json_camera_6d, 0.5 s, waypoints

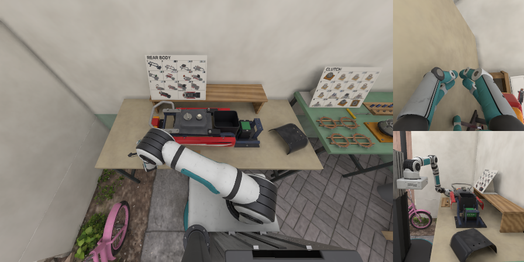R -392 82 966, -47 -48 74, 77 -63 9, 81, tips 0 -16 146, 16 -5 147, 10 13 147, -69 89 132, -15 -5 147. Base. Head 0 57. Camera 906, 0 -54 -84
{"arm": {"position": [-0.392, 0.082, 0.966], "rotation": [-0.421, -0.619, -0.663, 0.775, -0.625, 0.091], "gripper": 0.081, "thumb": [0.000, -0.016, 0.146], "index": [0.016, -0.005, 0.147], "middle": [0.010, 0.013, 0.147], "ring": [-0.069, 0.089, 0.132], "little": [-0.015, -0.005, 0.147]}, "base": [0.000, 0.000, 0.000], "head": [0.001, 0.996]}

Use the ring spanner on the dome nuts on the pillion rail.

{"arm": {"position": [-0.401, 0.085, 0.965], "rotation": [-0.415, -0.623, -0.663, 0.777, -0.622, 0.097], "gripper": 0.080, "thumb": [0.000, -0.016, 0.146], "index": [0.016, -0.005, 0.147], "middle": [0.010, 0.013, 0.147], "ring": [-0.063, 0.095, 0.133], "little": [-0.015, -0.005, 0.147]}, "base": [0.000, 0.000, 0.000], "head": [0.001, 0.996]}
